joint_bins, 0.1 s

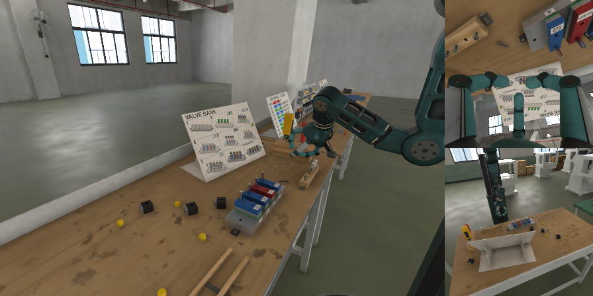R joints 3 -8 126 -27 -113 -37, 404 -72 157, 60 -10 -79, 70 54 47, 30, tips 0 -27 137, 18 11 137, -18 10 137. Torso joints 842. Base. Camera 224 733 493, 49 -79 -38, -85 -53 1

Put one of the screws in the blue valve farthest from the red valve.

126 136 120 114 128 94 42 128 130 128 128 128 128 128 128 128 128 128 128 128
